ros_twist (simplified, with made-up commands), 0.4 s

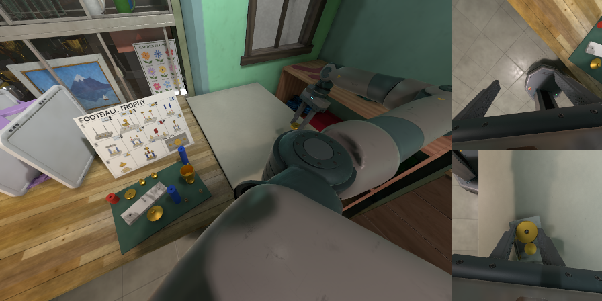R 141 -778 199, 15 21 -97, 80 -60 0, 48. L 410 364 396, 0 0 -100, 37 -93 0, 128. Base. Head -55 50. Camera 96 -65 713, 37 -53 -76, -82 -57 0

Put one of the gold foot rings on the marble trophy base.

right_twist: {linear: {x: 0.001, y: 0.000, z: -0.104}, angular: {x: 0.00, y: 0.00, z: 0.00}}
right_gripper: {position: 0.039}
left_twist: {linear: {x: 0.000, y: 0.001, z: 0.000}, angular: {x: 0.00, y: 0.00, z: 0.00}}
left_gripper: {position: 0.128}
cmd_vel: {linear: {x: 0.000, y: 0.000}, angular: {z: 0.000}}
head: {pan: 0.00, tilt: 0.00}
